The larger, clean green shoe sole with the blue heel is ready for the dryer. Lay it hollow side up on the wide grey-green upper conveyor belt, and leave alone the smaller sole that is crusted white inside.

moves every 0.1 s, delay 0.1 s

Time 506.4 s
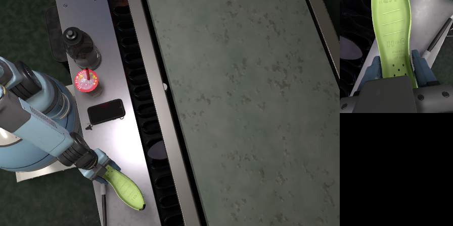C579 R447775246539585465433500426056e376636308

R502444504
R504444505
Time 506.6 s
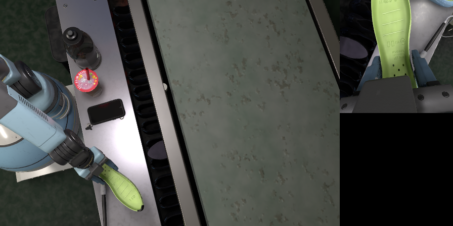C579 R447763247539585465433500426056e369634319

R506445507
R510446508
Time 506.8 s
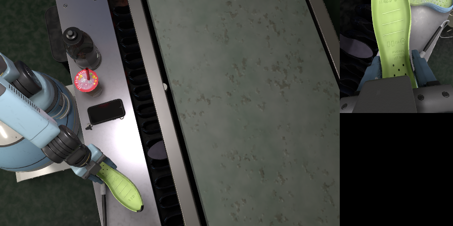C579 R448751248539585465433500426056e362634328

R515448509
R519450511
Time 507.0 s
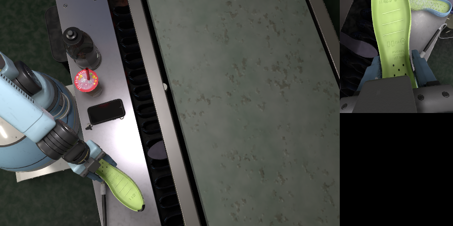C579 R450740250539585465433500426056e358634335

R525453513
R530456514
